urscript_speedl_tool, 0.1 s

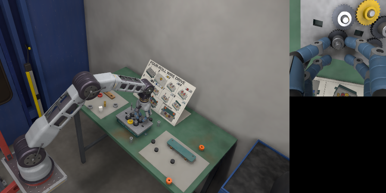R 76 1083 1056, -1 100 0, -87 -1 49, 24, tips 19 -20 146, 18 20 147, -18 20 147, -18 -20 147. Base. Camera 1156, 6 65 76, 100 -9 0

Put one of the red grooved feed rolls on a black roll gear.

speedl(in_tool([-0.003, 0.017, -0.106, 0.00, 0.00, 0.00]), a=5)
rq_move(192)
set_thumb([0.000, -0.036, 0.000])
set_index([0.000, 0.036, 0.000])
set_middle([0.000, 0.035, 0.000])
set_ring([0.000, -0.035, 0.000])
set_base([0.000, 0.000, 0.00])
